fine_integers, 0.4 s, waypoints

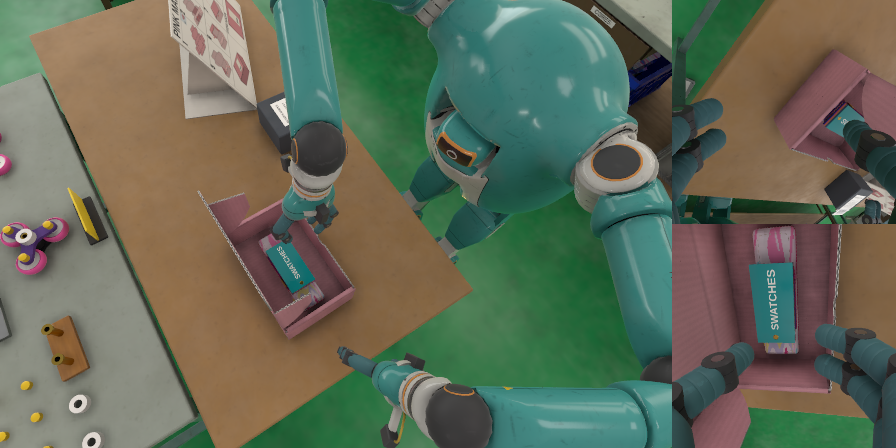R 515 6 992, 14 0 -99, -99 -3 -14, 41, tips 0 -29 145, 12 29 146, -12 29 147. L 533 263 970, 6 -45 -89, 62 -68 39, 82, tips 0 50 145, 12 -49 146, -12 -49 147. Base. Camera 651 272 1678, -26 -32 -91, -85 53 5
51538,611,99201,-21849,21167,-1558,4131,0,-2945,14547,1152,2899,14640,-1151,2892,14653,53323,26283,96975,25232,8919,-1266,8152,0,4993,14549,1151,-4885,14644,-1151,-4853,14688,0,0,0

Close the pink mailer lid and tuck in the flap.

52621,1024,105236,-21335,20661,-2464,2644,0,-1909,14361,1152,1993,14557,-1152,1993,14535,57342,24871,95937,24724,5162,-887,8195,0,5016,14547,1152,-4920,14643,-1152,-4849,14682,0,-17,1
